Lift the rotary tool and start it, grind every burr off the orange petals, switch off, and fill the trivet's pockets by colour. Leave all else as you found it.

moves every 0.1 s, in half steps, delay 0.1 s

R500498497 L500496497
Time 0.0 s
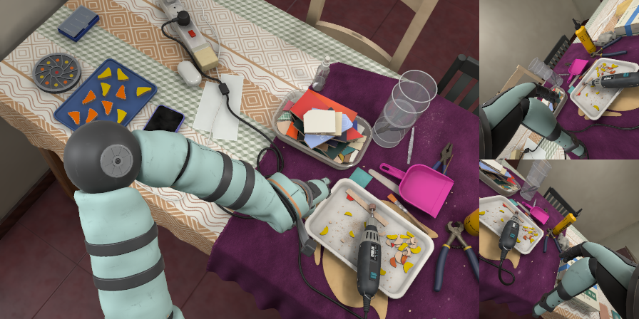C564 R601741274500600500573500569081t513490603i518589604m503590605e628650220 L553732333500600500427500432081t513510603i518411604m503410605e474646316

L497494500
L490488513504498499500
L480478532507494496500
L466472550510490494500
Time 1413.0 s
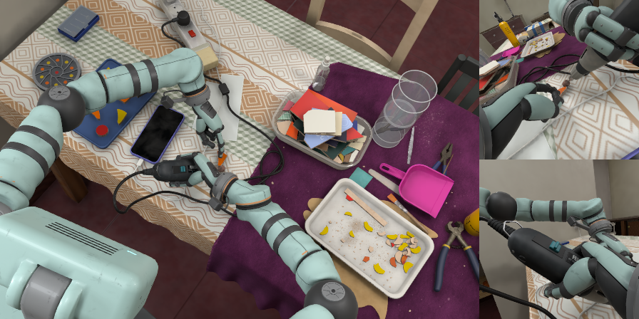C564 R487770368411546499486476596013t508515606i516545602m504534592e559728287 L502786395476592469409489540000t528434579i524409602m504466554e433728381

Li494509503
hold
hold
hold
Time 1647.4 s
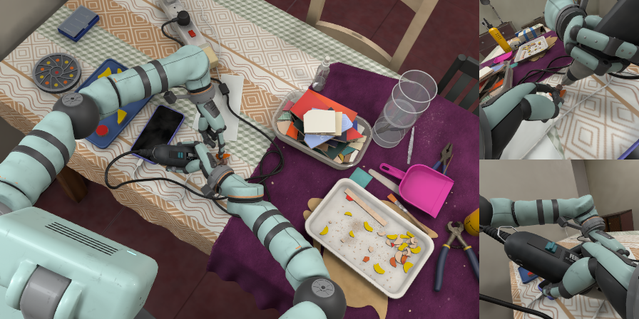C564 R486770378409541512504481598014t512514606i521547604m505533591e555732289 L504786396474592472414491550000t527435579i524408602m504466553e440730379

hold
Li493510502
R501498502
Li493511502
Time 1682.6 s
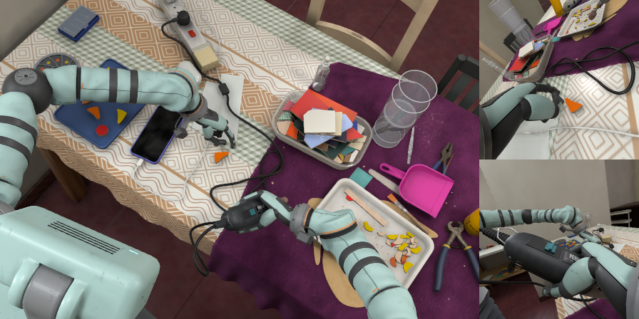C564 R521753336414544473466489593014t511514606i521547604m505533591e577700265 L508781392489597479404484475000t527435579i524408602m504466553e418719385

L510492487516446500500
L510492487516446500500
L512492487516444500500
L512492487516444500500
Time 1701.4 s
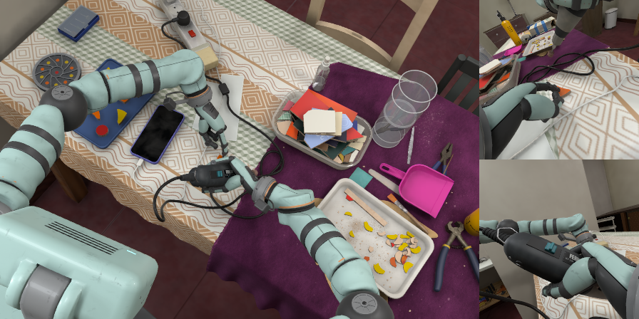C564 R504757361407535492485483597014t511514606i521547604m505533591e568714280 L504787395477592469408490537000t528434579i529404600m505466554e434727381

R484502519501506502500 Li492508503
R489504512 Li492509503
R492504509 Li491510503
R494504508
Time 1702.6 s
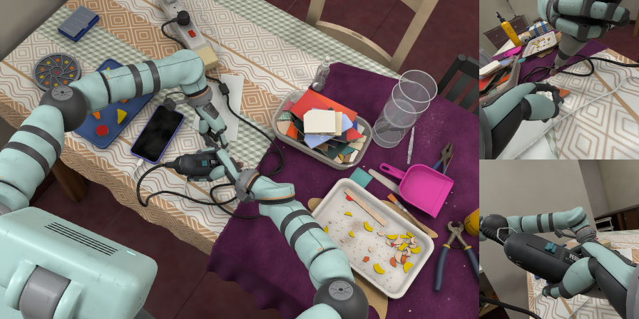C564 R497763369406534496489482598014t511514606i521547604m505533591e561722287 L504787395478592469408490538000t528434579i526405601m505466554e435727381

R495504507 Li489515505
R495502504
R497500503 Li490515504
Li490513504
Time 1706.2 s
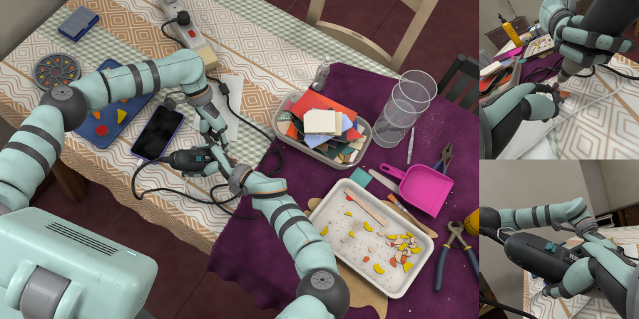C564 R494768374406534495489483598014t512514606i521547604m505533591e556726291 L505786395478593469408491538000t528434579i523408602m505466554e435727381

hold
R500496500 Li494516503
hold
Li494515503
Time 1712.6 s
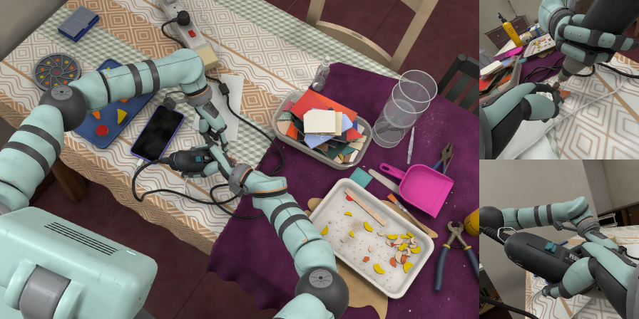C564 R494768373406534493486483598014t512514606i521547604m505533591e555725292 L504786395478593469408491537000t528434579i524408602m505466554e434727381

hold
Li494510503
hold
hold
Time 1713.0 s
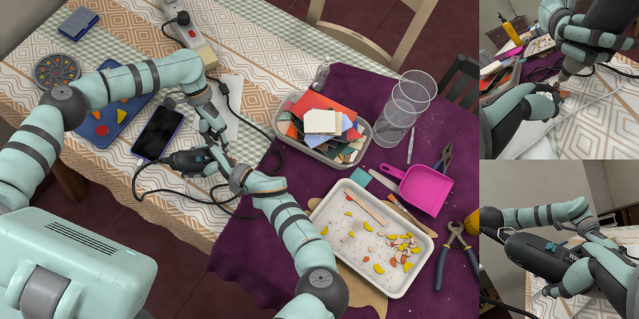C564 R494768373406534493487483598014t512514606i521547604m505533591e555725292 L505786395478593469408491537000t528434579i524408602m505466554e434727381

hold
hold
hold
hold
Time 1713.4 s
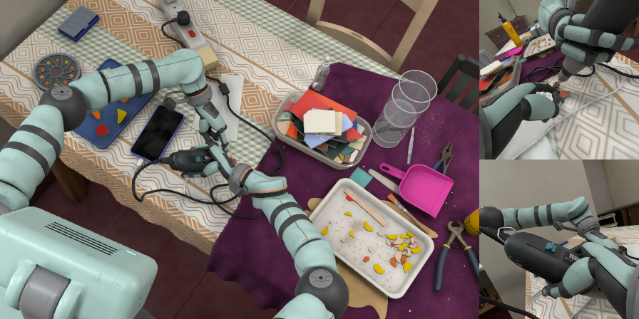C564 R494768373406534493487483598014t512514606i521547604m505533591e555725292 L504786395478593469408491537000t528434579i524408602m505466554e434727381

hold
Li493511504
hold
Li493510503
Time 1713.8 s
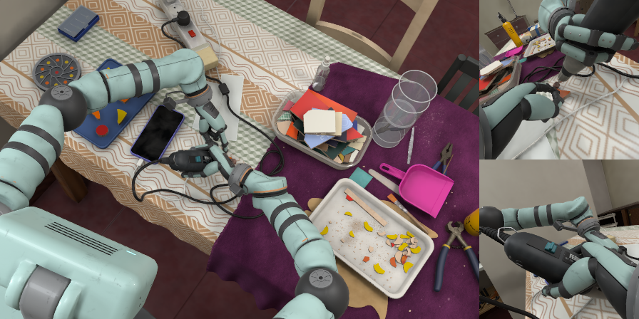C564 R494768373406534493487483598014t512514606i521547604m505533591e555725292 L504786395478593469408491537000t528434579i524408602m505466554e434727381

hold
Li494509503
Li494510503
hold
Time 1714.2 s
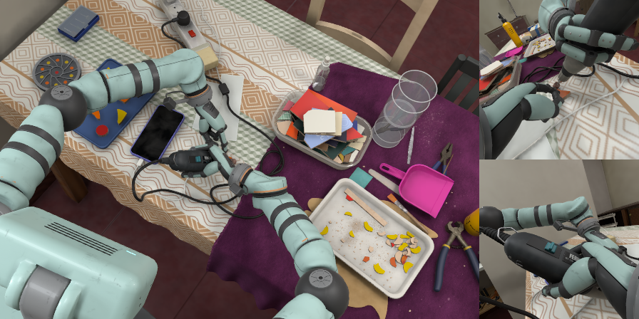C564 R494768373406534493486483598014t512514606i521547604m505533591e555725292 L505786395478593469408491537000t528434579i524408602m505466554e434727381

hold
Li494510502
Li494509502
hold
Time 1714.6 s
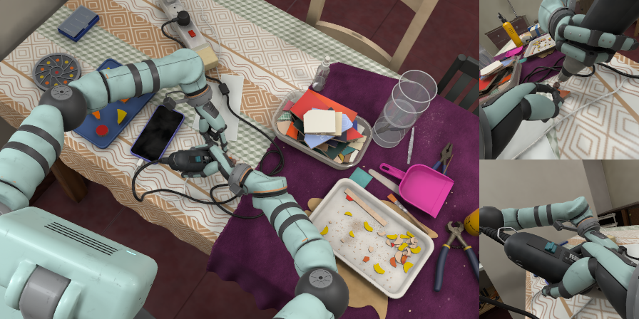C564 R494768373406534493487483598014t512514606i521547604m505533591e555725292 L504786395478593469408491537000t528434579i524408602m505466554e434727381

hold
hold
hold
hold
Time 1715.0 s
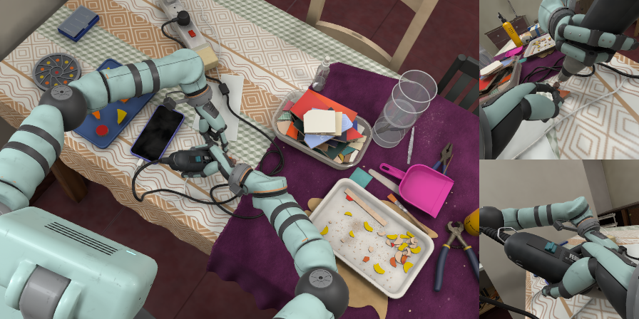C564 R494768373406534493486483598014t512514606i521547604m505533591e555725292 L504786395478593469408491537000t528434579i524408602m505466554e434727381

hold
hold
R505496496
R509492492
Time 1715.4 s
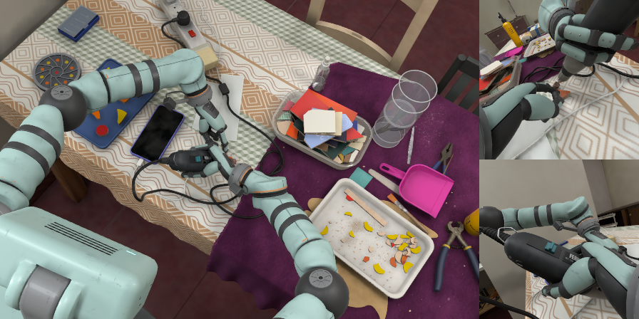C564 R494768373406534493486483598014t512514606i521547604m505533591e555725292 L504786395478593469408491537000t528434579i524408602m505466554e434727381

R519486482499498498500
R531478468499494498500 Li494510503
R542472451497490497500
R550466439496488495500 L495514497
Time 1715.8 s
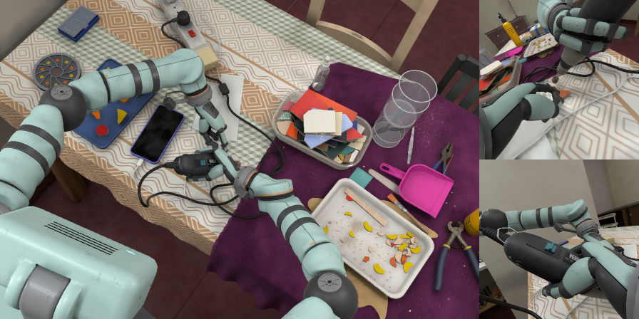C564 R498765368407534490484484597014t511514606i521547604m505533591e562720287 L504786395478593469408491537000t528434579i524407602m505466554e434727381

R555462432495488497500 L495504497
R555462432496486498500 L496492495
R554462431495486497500 L498480494506492508500
R552460432495486497500 L499472493508480506500
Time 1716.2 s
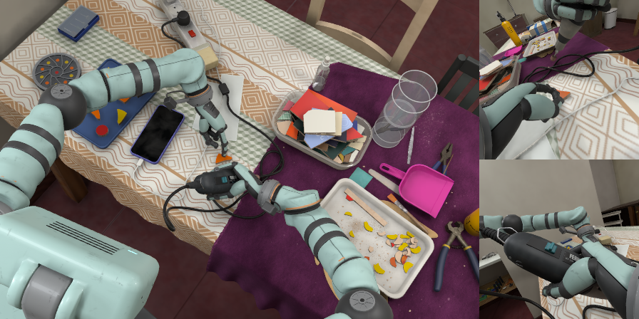C564 R509759355408536482476487596014t511514606i521547604m505533591e569712279 L504785395477592470408489537000t528434579i521411603m505466554e434726382

R550460432495486497500 L502474490514464504500i502498500
R545464436495486497500 L507484486517450501500i505492498
R535474452497490497500 L511490485517444501500e465464509
R524482469499492498500 L512494487517444501500i503495498
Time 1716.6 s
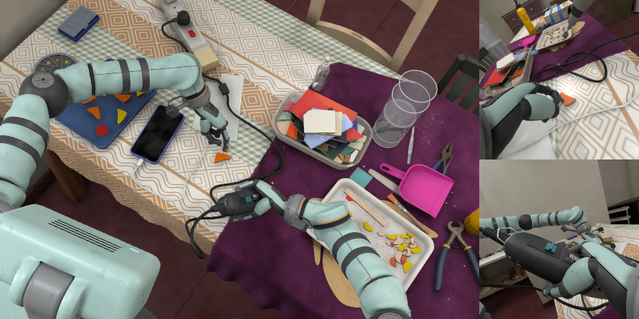C564 R520751341411537473468491594014t511514606i521547604m505533591e575702268 L506782394481594473402484511000t528434579i521413604m505466554e424720384

R511490485 L512494487516444500500
L511494485516444500500
R499496498 L511494485517444501500
R499494498499500498500 L511492485518442500500
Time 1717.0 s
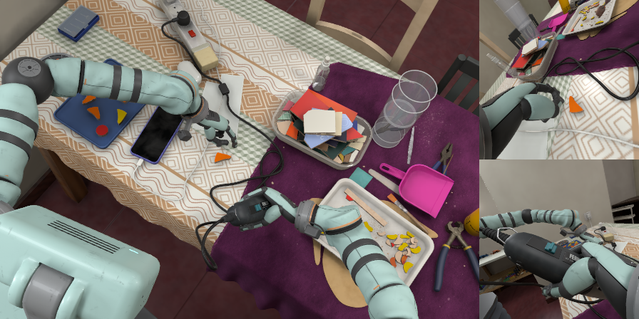C564 R523750337412537470464491593014t511514606i521547604m505533591e576700266 L509781391492598480408485463000t528434579i524408602m505466554e422708386

R499496496 L513492484517442499500
L513492484517442499500
L512492487518442500500
L514494488517444501500
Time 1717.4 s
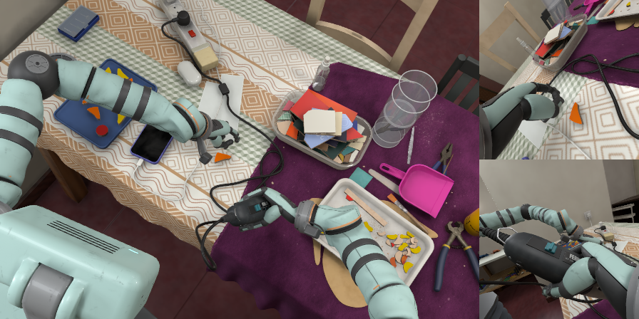C564 R523750336412537470464492593014t511514606i521547604m505533591e576700266 L512780388499600491433492426000t528434579i524408602m505466554e429707385

L512494487513454500500
L508494491510466499500
L503496495507482499500
L500496497503494500500
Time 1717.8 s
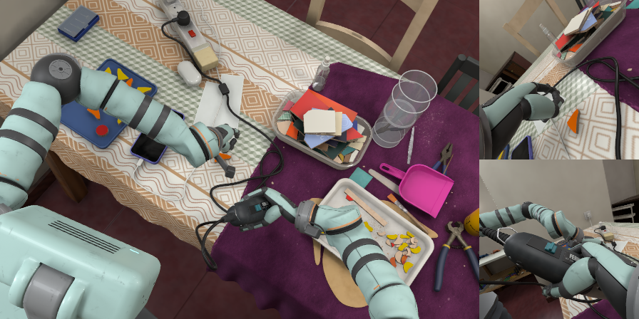C564 R523750336412537470464492593014t511514606i521547604m505533591e576700266 L515779387500600500458500409000t528434579i524408602m505466554e437707383

hold
hold
L497498497
hold
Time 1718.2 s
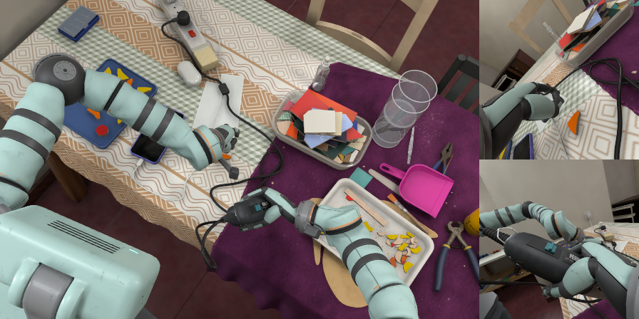C564 R523750336412537470464492593014t511514606i521547604m505533591e576700266 L515779387500600500459500409000t528434579i524408602m505466554e437707383

hold
R496494498
hold
hold
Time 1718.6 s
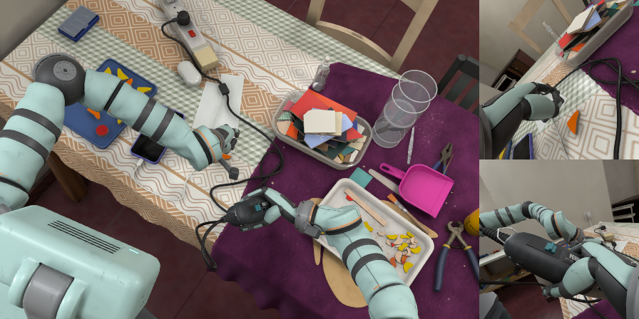C564 R522750336412537470464492593014t511514606i521547604m505533591e576700266 L515779387500600500459500409000t528434579i524408602m505466554e437707383

hold
hold
L505498506500492500500
L513498515500482500500
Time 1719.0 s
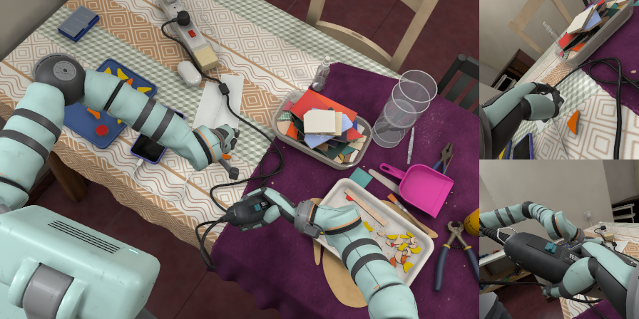C564 R522750336412537470464492593014t511514606i521547604m505533591e576700266 L515779387500600500459500409000t528434579i524408602m505466554e437707383

L522496526500470500500
L528496534500462500500
L525498529502468499500
L516498518502478499500
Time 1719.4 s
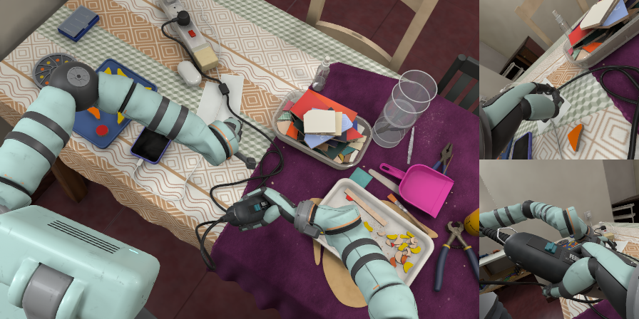C564 R523750336412537470464492593014t511514606i521547604m505533591e576700266 L521779393500600499482499402000t528434579i524408602m505466554e447708380

L506496508500488500500
hold
hold
L499496498
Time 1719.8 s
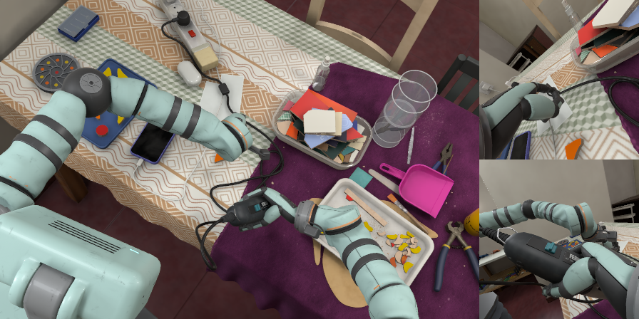C564 R522750336412537470464492593014t511514606i521547604m505533591e576700266 L522779395500600499490499401000t528434579i524408602m505466554e449709379

hold
hold
hold
hold
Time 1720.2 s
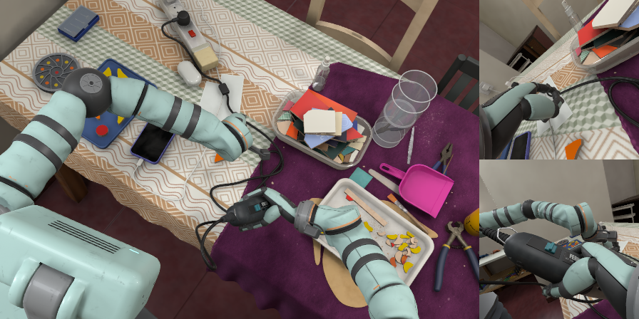C564 R523750336412537470464492593014t511514606i521547604m505533591e576700266 L522779395500600499489499401000t528434579i524408602m505466554e449709379

hold
hold
hold
hold
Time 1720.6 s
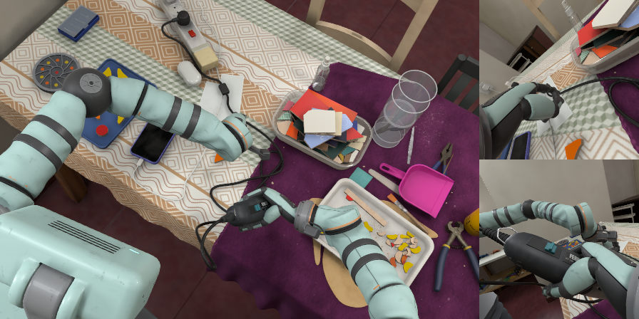C564 R522750336412537470464492593014t511514606i521547604m505533591e576700266 L522779395500600500489499401000t528434579i524408602m505466554e449709379

hold
hold
hold
hold
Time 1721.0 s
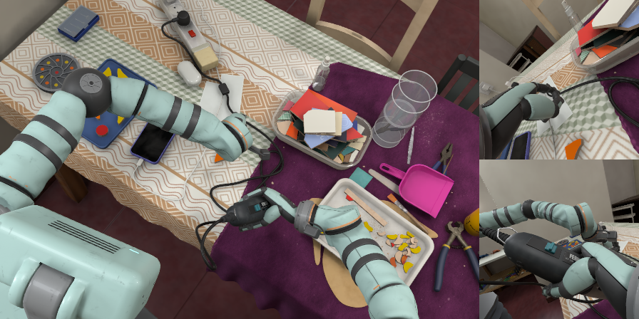C564 R522750336412537470464492593014t511514606i521547604m505533591e576700266 L522779395500600499489499401000t528434579i524408602m505466554e449709379

hold
hold
hold
hold
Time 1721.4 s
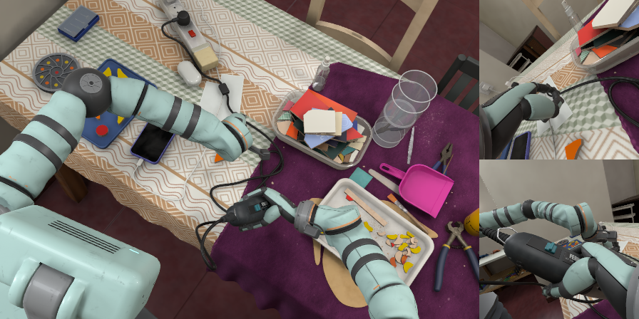C564 R523750336412537470464492593014t511514606i521547604m505533591e576700266 L522779395500600499489499401000t528434579i524408602m505466554e449709379

hold
hold
hold
hold
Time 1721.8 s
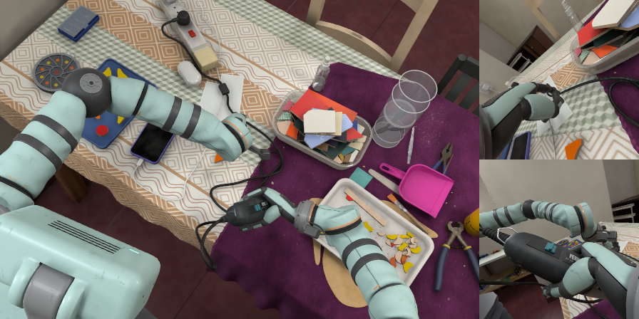C564 R522750336412537470464492593014t511514606i521547604m505533591e576700266 L522779395500600499489499401000t528434579i524408602m505466554e449709379

hold
hold
Lt499504504i499500500
Lt498520518i496501501m500499502
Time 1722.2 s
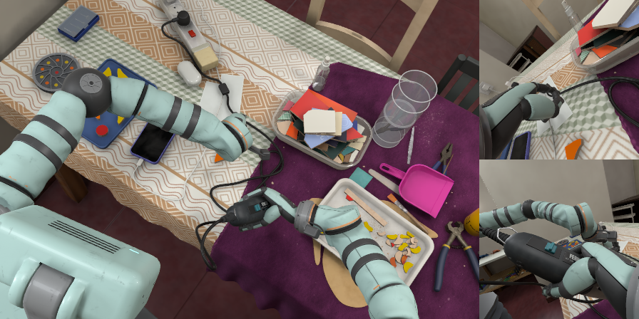C564 R522750336412537470464492593014t511514606i521547604m505533591e576700266 L522779395500600499489499401000t528434579i524408602m505466554e449709379

Lt493543526i492502502m500499504
Lt489562521i492503502m500498507
Lt488553509i493503501
Lt490538498m500498504
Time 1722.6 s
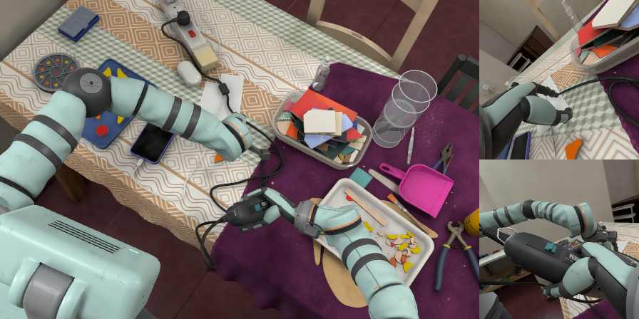C564 R522750336412537470464492593014t511514606i521547604m505533591e576700266 L522779395500600499489499401022t522472605i517409603m505465558e449709379

hold
hold
L496496498502508499500t499498500i500501500
L495496497502518499500t500491501i500507502
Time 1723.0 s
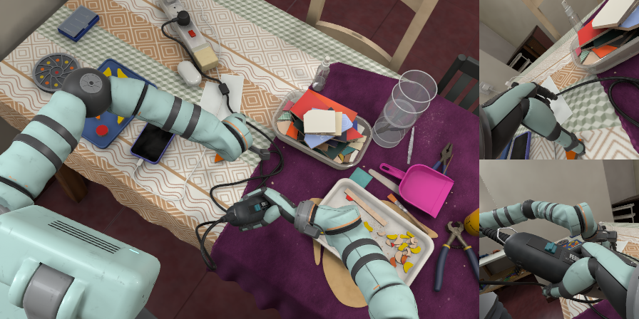C564 R523750336412537470464492593014t511514606i521547604m505533591e576700266 L522779395500600500489500401059t513509604i513411604m505464562e448709379

L493496495500532500500t500486500i500511501
L490496495500544500500t500488500i500515501e465500514
L489498493500552500500t500489500i500511500e460500515
L491498492500556500500t500488500i500511500e458502515
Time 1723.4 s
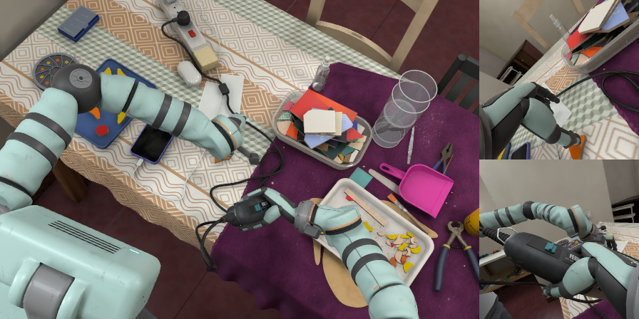C564 R522750336412537470464492593014t511514606i521547604m505533591e576700266 L521779394500600500462500407038t513495604i513425606m505463562e441708382

L492496494500556500500t500487500i500511500
L491496492499556498500i500511500
L491496492499556498500t500493499i500508499
L489496493500554500500t500502500i500502500
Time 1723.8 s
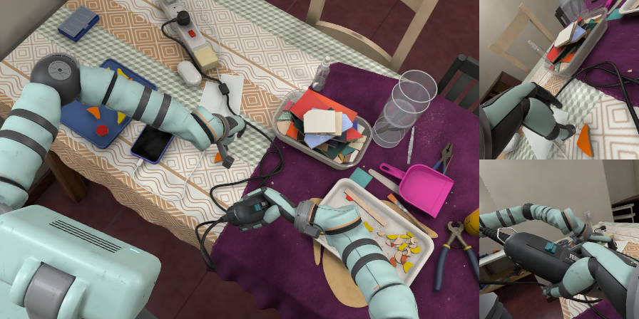C564 R523750336412537470465492593014t511514606i521547604m505533591e576700266 L520779393500600500431500428020t513483605i513437606m505463562e433709384

L489496493500554500500t500500499i500503500
L491498492500556500500t501487497i502515496m500500499
L492498494500556500500t500499500i500501500m500500501
L492496494500556500500t500494500i500506499m501500500
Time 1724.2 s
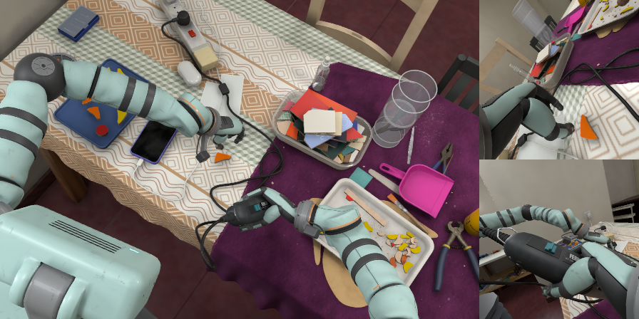C564 R522750336412537470464492593014t511514606i521547604m505533591e576700266 L518779392500600500405500467008t513476603i514448604m505464561e426708385

L491496492500556500500t500505502i499493502m500500501
L489496491500556500500t500504501
L491496492500558500500
L492498491500558500500
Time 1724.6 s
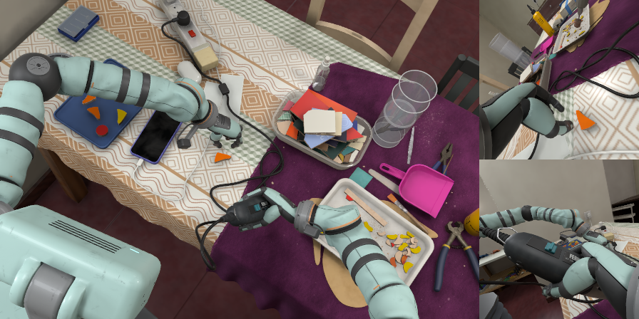C564 R522750336412537470464492593014t511514606i521547604m505533591e576700266 L517779391500600500400500503012t513478605i513443605m505464562e425709386

L491498489500558500500
L489496491500556500500
L492496491500556500500
L492498491500556500500
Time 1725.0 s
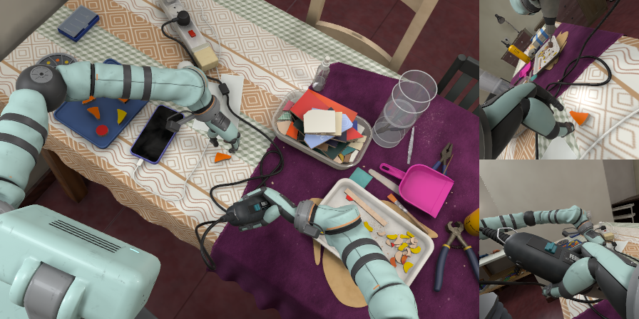C564 R522750336412537470464492593014t511514606i521547604m505533591e576700266 L515779390500600500411500545015t513480605i513441606m505464562e426717385

L491496492500554500500
L492496494500550500500
L495496494501538502500
L495496494501524502500e528498492
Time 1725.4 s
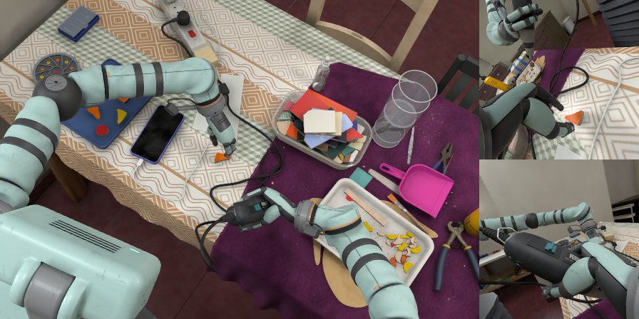C564 R522750336412537470464492593014t511514606i521547604m505533591e576700266 L513779388501600499439501579015t513480605i513441606m505464562e435722382

Le517496496
hold
hold
hold
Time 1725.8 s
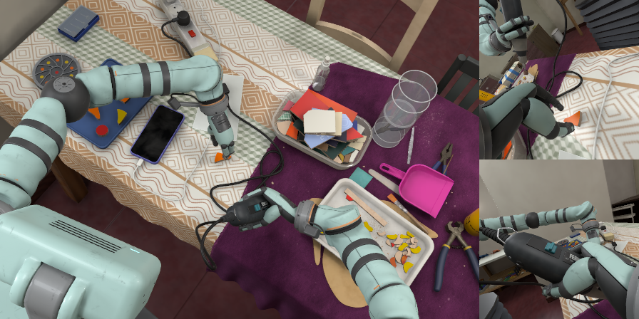C564 R522750336412537470464492593014t511514606i521547604m505533591e576700266 L513779388500600500445500583015t513480605i513441606m505464562e436721382

L499510498
L499522498502502499500
L497526497
L497526497
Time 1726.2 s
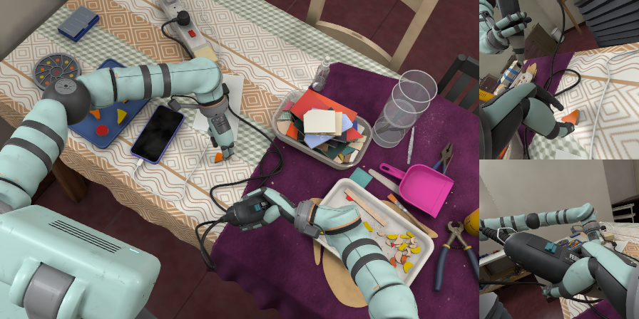C564 R522750336412537470464492593014t511514606i521547604m505533591e576700266 L513782388500600500445500583015t513480605i513441606m505464562e437723382

L497520497
L497510497
L497502497
hold
